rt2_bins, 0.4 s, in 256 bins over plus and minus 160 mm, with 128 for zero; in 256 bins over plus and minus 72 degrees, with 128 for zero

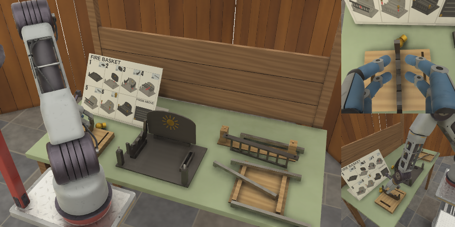R 655 309 117, 53 0 -85, -1 -100 -1, 25, tips 19 -20 146, 18 20 146, -18 21 146, -18 -20 146. Base. Camera -337 -549 1057, 74 32 -59, 38 -93 -4

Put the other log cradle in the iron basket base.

0 128 129 126 128 128 128 204 128 128 128 128 128 128 128 128 128 128 128 128 128 128 128
